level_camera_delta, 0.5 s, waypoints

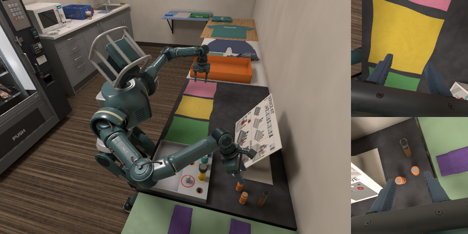R 259 676 444, 48 86 -17, -35 1 -94, 53. L 164 654 1181, -1 100 -1, 97 0 -23, 60. Base. Camera 863, -1 64 77, 100 2 0

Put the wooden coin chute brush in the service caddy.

R567560476499502495500 L500500500 B500500500
